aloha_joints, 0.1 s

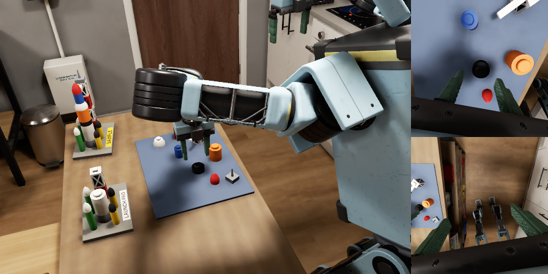R joints 121 8 -67 87 100 -114 83, 431 2 344, 0 0 -100, 0 -100 0, 110. L joints -29 116 28 120 93 -62 30, 394 374 77, 0 1 -100, -27 -96 -1, 56. Torso joints 459. Base. Camera -395 772 768, 71 -39 -58, -52 -85 -6
[-0.511, 2.025, 0.495, 2.092, 1.624, -1.075, 0.526, 0.51, 2.106, 0.138, -1.171, 1.520, 1.749, -1.997, 1.457, 1.00, 0.459, 0.000, 0.000, 0.000]

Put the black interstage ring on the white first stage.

[-0.585, 2.052, 0.486, 2.078, 1.578, -1.003, 0.557, 0.51, 2.107, 0.138, -1.171, 1.519, 1.749, -1.997, 1.457, 1.00, 0.459, 0.000, 0.000, 0.000]
